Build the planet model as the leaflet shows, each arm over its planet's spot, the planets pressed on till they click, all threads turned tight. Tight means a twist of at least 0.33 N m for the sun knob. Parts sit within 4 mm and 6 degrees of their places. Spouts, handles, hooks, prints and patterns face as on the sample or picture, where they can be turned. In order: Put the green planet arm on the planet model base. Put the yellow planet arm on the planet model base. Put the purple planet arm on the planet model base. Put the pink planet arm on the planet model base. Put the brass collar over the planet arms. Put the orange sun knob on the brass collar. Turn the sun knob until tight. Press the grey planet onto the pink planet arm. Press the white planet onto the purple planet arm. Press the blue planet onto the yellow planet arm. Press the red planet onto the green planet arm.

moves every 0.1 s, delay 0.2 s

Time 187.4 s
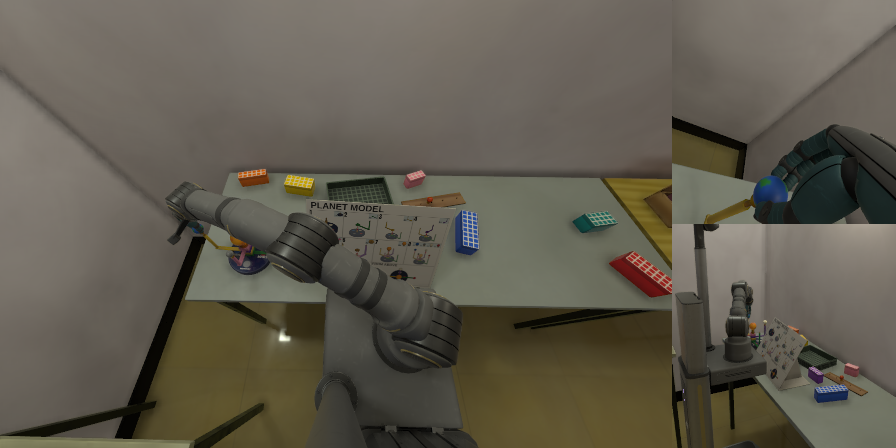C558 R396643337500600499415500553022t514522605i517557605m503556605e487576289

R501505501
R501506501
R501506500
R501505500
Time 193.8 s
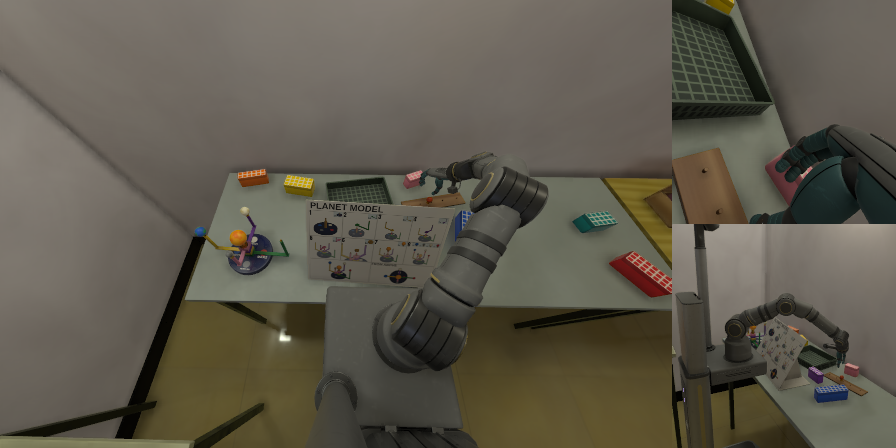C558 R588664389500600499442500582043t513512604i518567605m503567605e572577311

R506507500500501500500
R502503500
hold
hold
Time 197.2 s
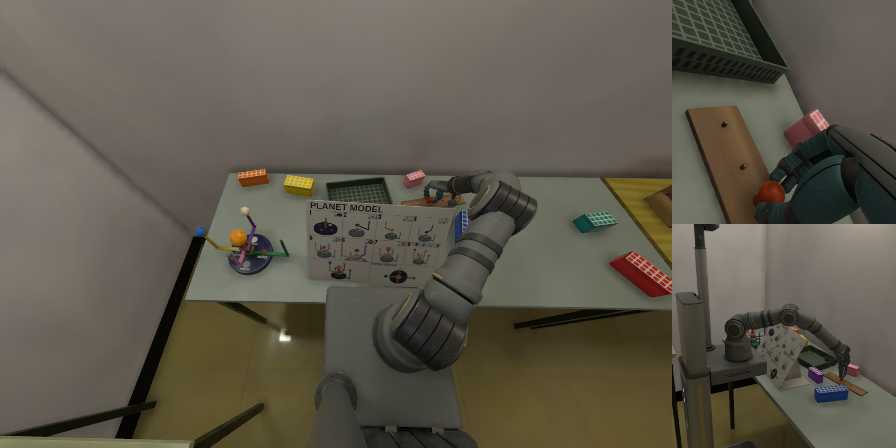C558 R593678389500600500444500583018t513522605i518553606m503553605e577588313

R500492499t500512497i500493498m500498499
R497481499t501515496i500491497m500496498
R491471498
R479462496t502514496i499490496m500494497
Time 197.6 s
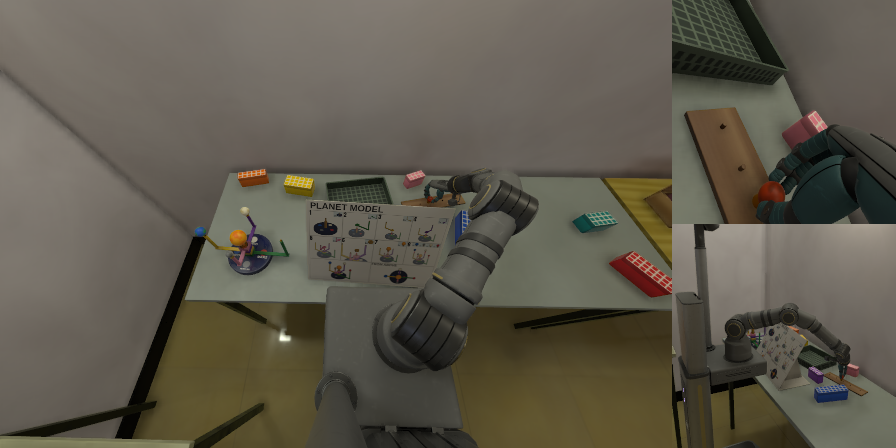C558 R593676389500600500444500583016t513523604i518552606m503553606e577587313

R468457493m500494498
R457455490i499490497
R451457488e469454482
R446459487
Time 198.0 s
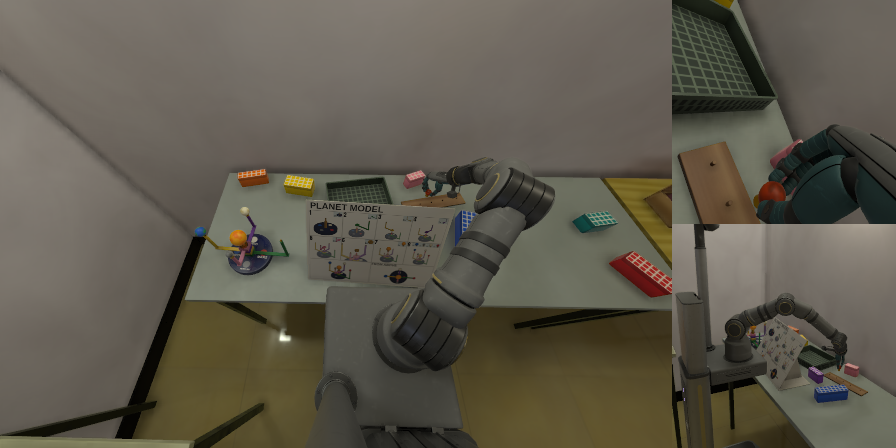C558 R586663387500600500444500583015t513524604i518551605m503552605e573576309

R445461486
R445462485
R445463484
R445464483
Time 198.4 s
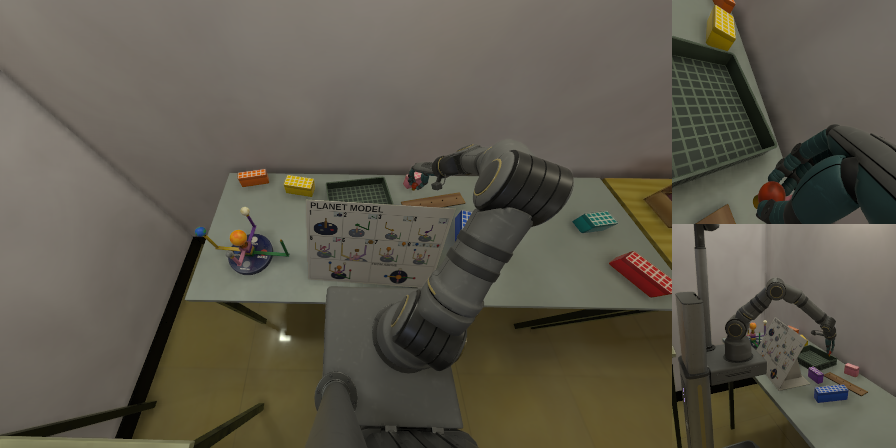C558 R567648383500600500444500583015t513524604i518551606m503551605e562560302

R444464483
R444465482
R444466481
R444467480
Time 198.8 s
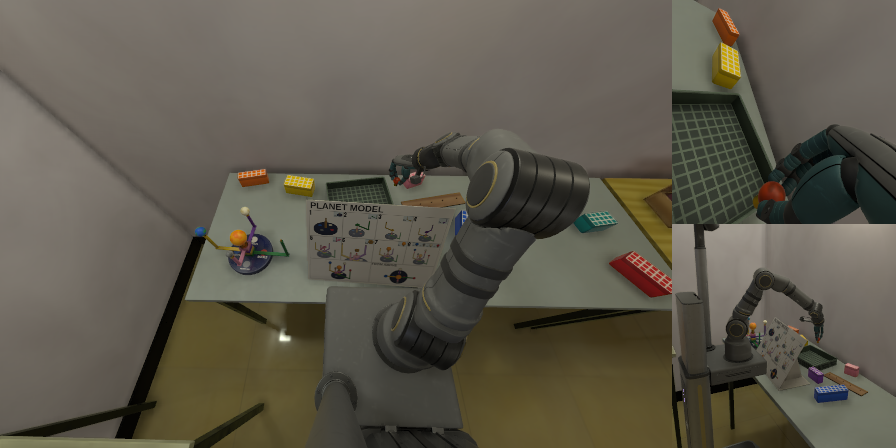C558 R546636377500600500444500583015t513524604i518551606m503551605e551550292

R444468479
R444469478
R444471477
R443473475
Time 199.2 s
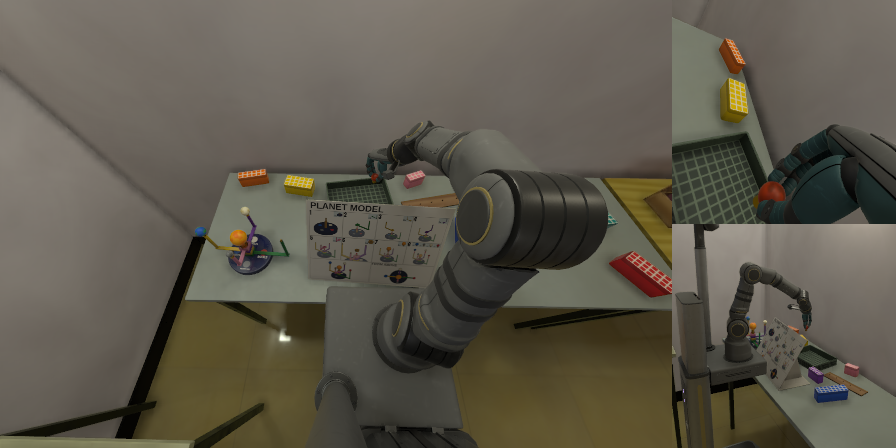C558 R526624370500600500444500583015t513524604i518551606m503551605e542544280

R443475474
R443477472
R443480471
R443485469
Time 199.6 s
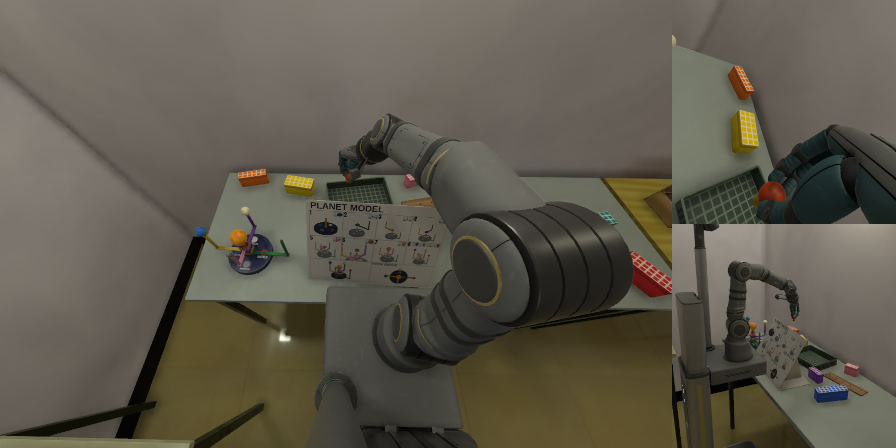C558 R505614361500600500444500583015t513524604i518551606m503551605e536542269

R442489468
R443496467
R444504466
R447515466
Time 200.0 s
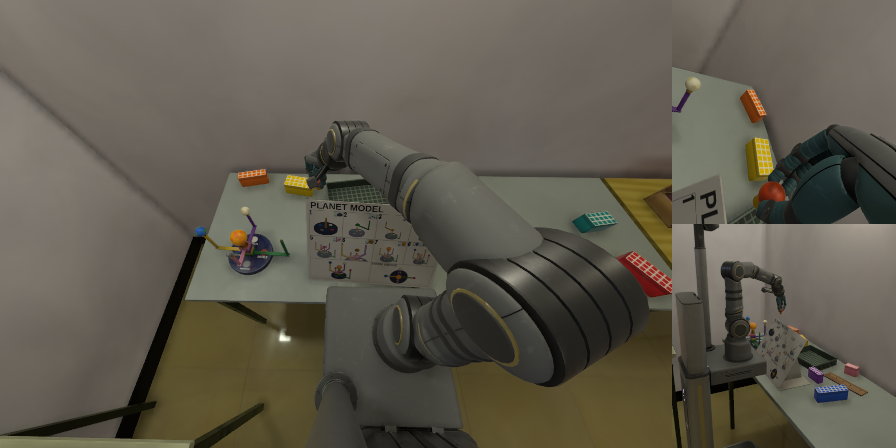C558 R485609350500600500444500583015t513524604i518551606m503551605e534542262

R451525467
R460536472
R468544476
R476551482
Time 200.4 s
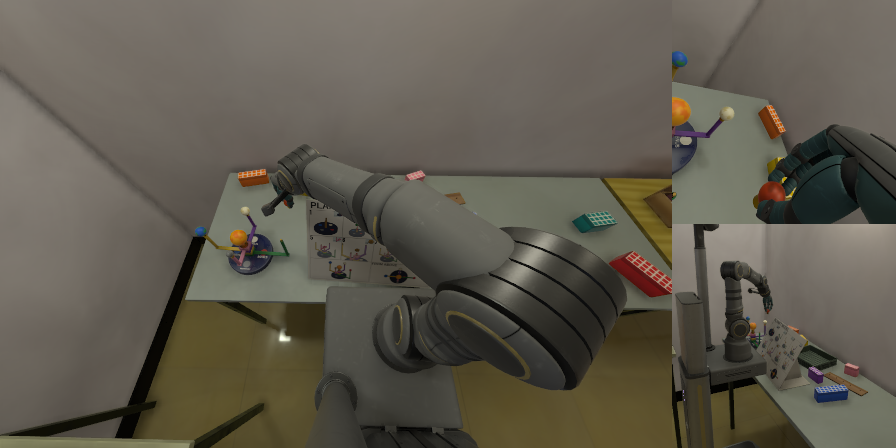C558 R466615338501600500444500583015t513524604i518551606m503551605e532542262

R482556487
R488551492
R493541496
R498524498
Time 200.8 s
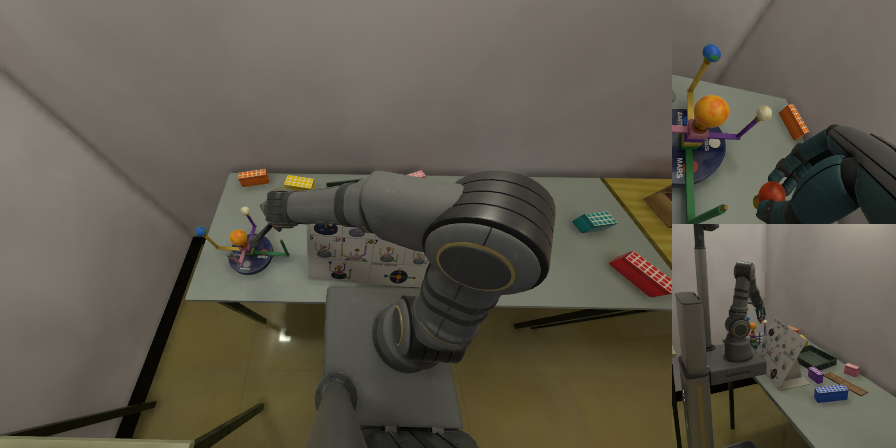C558 R457634332500600500444501583015t513524604i518551606m503551605e532544277

R501511500
hold
hold
R501499501
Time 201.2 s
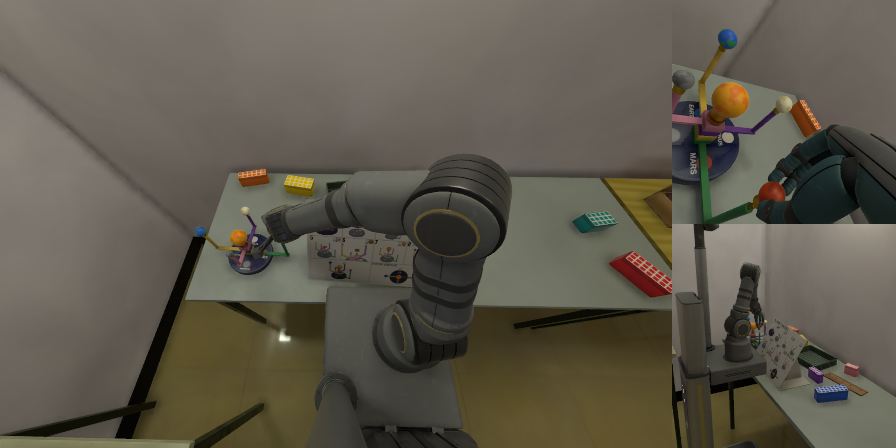C558 R456642331500600500444500583015t513524604i518551606m503551605e529546285

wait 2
R501499501
R502499502
hold
R502499501
Rt503514496m501495498
hold
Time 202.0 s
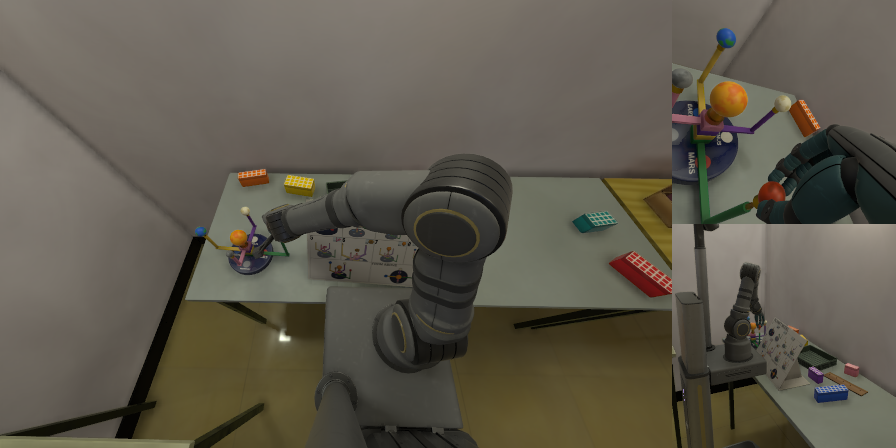C558 R456642331500600500444500583015t513524604i518551606m503551605e529546285

hold
R501500501
R501502501
R501504502
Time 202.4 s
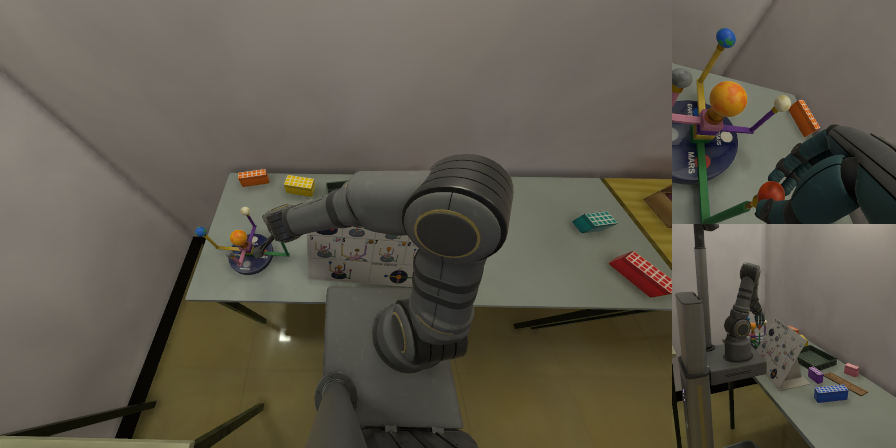C558 R456642331500600500444500583015t514523604i518551606m504551605e529546285

R501506501
R501506501
R501505501
R501505501
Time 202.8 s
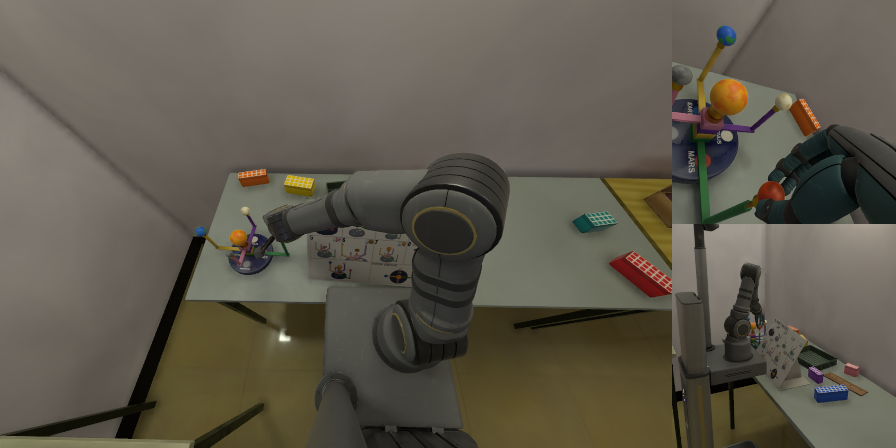C558 R456643331500600500444500583015t514523604i518551606m504551605e529547286

R501505500
R501506500
R501506500
R501505500
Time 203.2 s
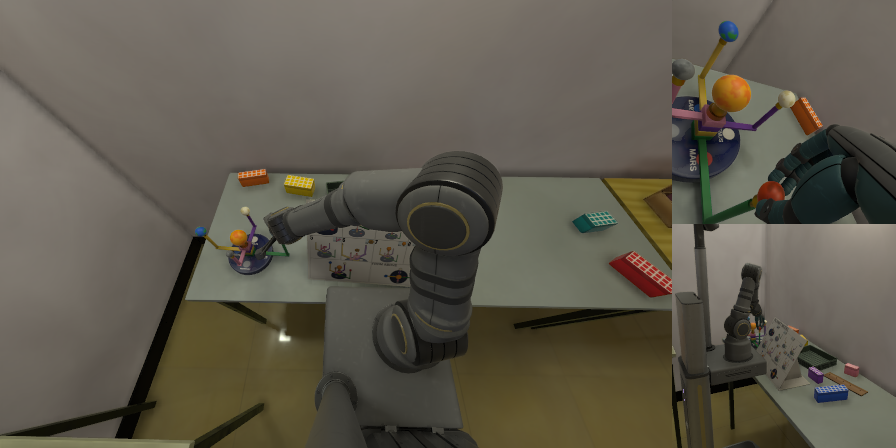C558 R456645332500600500444500583015t514523604i518551606m504551605e528547288

hold
hold
R501500501
hold
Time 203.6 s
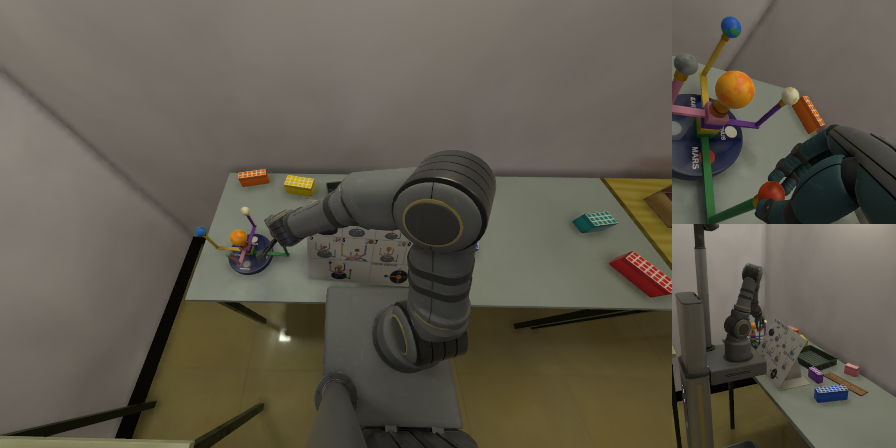C558 R456647331500600500444500583015t514523604i518551606m504551605e527548289

hold
R500502500t501518494i499487495
R500503500t503530487i498479490m500490495
R500505500t504538480i498474486m501487494
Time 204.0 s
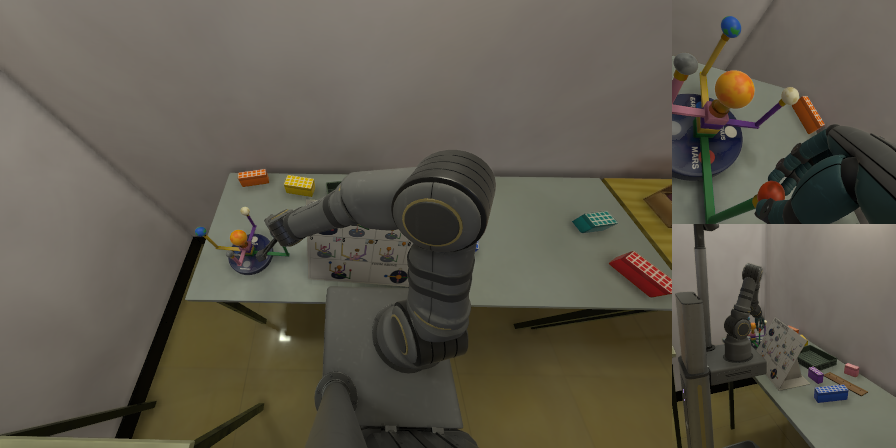C558 R456647332500600500444500583015t514523604i518551606m504551605e527548289

R500507500i497474486m501487494
R500508500t505538480i496474486m501486494
R499509500
Rt505538479i497475487m500487494
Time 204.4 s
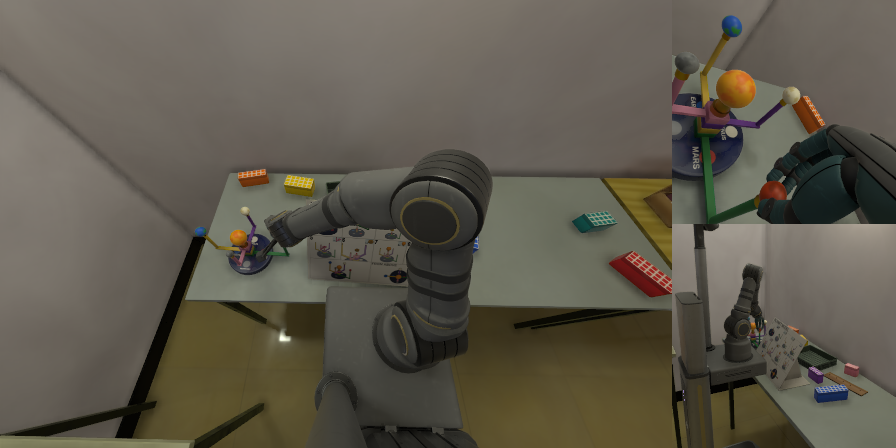C558 R456648332500600500444500583013t513525604i519550605m504551605e527548290

hold
hold
R500505500t504530487i497481491m500490496
R500503500t501511497i499493498m500496499
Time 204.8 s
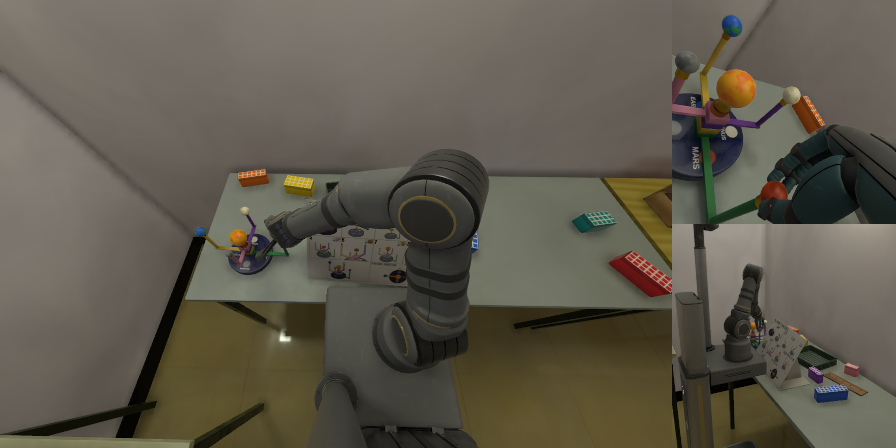C558 R455648332500600501444499583013t512525604i519550605m504551605e526549290

R501500501t500499500i499501500m501500500
R501498500t500499500i498503500m500501500
R501498500500499500500t501499500i499502500m500502500
R501497500t501499500i499502500m500502500
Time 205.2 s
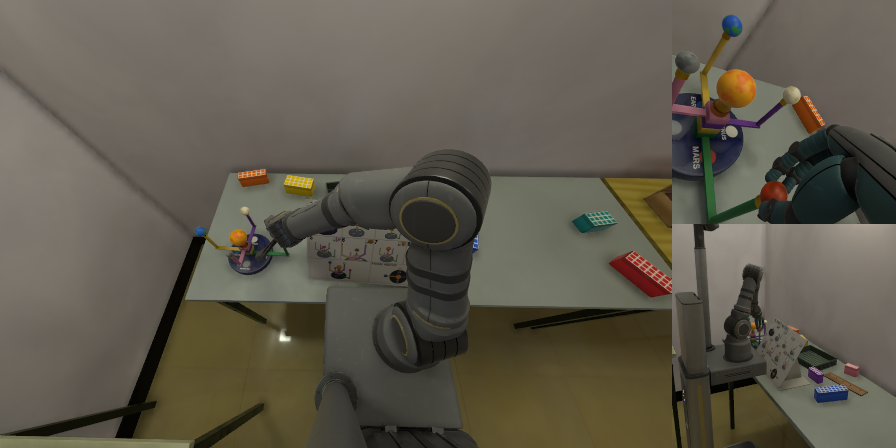C558 R456648331500600500444500583015t512523604i521550605m504552605e527548290

R501495500t501495500i499506500m500505500
R501491500t501490500i499513500m500512500
R501482497t500487500i499517500m500516500
R500470494t500485500i499518500m500518500
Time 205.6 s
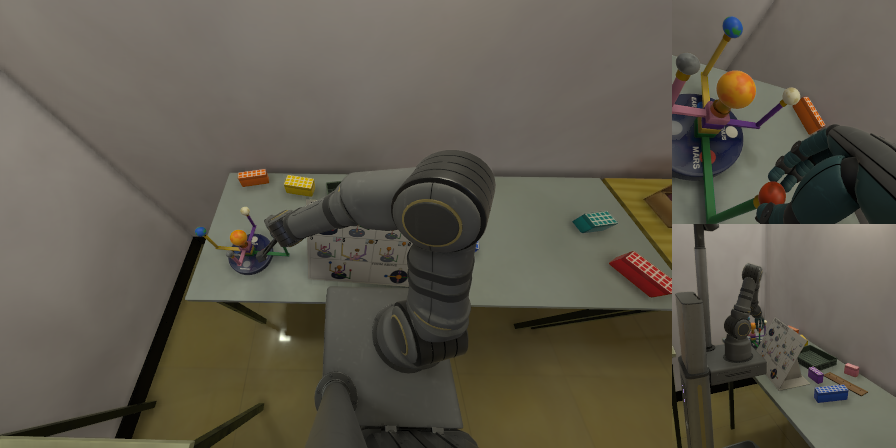C558 R456647331500600500444500583021t512521604i519554605m504555605e527548288

R500458486t500487500i499514500m499514500
R501450478
R501449471
R500454469m500501500
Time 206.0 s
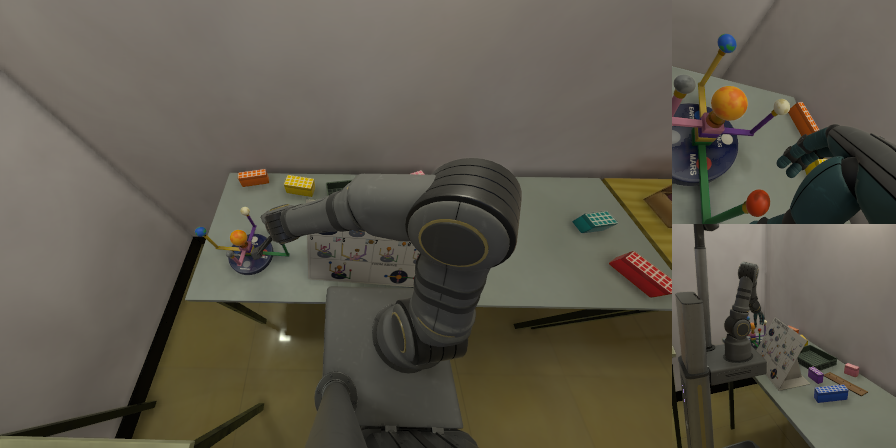C558 R456638329500600500444500583057t512505604i518574605m504575605e530545280

R499464473i500501500
R499475481
R500486490
hold
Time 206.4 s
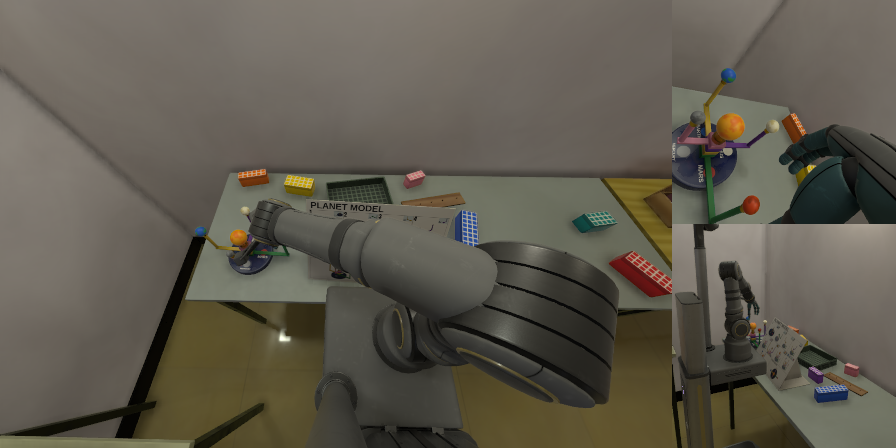C558 R456621319500600501444499583065t513500604i518578605m503578605e532543258

hold
hold
hold
hold
hold
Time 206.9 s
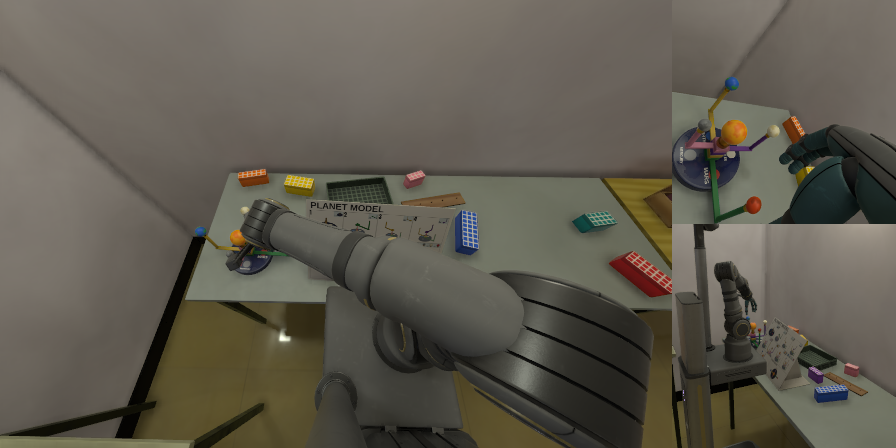C558 R455618316500600500444500583065t513500604i518578605m503578605e533543254

R501501501
hold
hold
hold
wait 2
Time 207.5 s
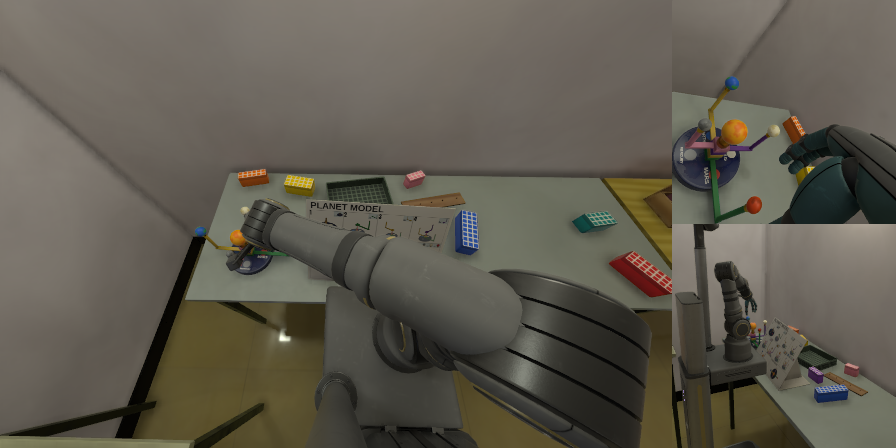C558 R455618316500600500444500583065t513500604i518578605m503578605e533543254

hold
hold
hold
hold
